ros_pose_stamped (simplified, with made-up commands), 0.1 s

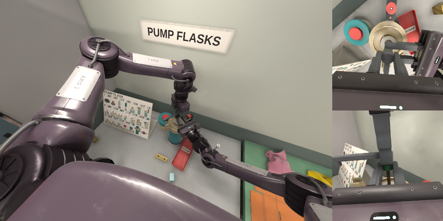R 528 125 294, 61 79 0, 79 -61 0, 20. L 530 127 324, 0 0 -100, -61 -79 0, 25. Camera 127 31 847, 58 26 -77, 40 -92 0
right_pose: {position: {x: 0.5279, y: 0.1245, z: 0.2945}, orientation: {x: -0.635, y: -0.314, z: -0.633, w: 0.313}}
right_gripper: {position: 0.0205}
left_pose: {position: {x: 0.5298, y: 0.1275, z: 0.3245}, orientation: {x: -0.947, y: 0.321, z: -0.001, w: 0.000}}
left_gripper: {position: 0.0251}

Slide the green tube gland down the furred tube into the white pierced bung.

right_pose: {position: {x: 0.5273, y: 0.1249, z: 0.2945}, orientation: {x: -0.635, y: -0.315, z: -0.632, w: 0.314}}
right_gripper: {position: 0.0130}
left_pose: {position: {x: 0.5303, y: 0.1273, z: 0.3306}, orientation: {x: -0.947, y: 0.322, z: -0.002, w: 0.000}}
left_gripper: {position: 0.0172}
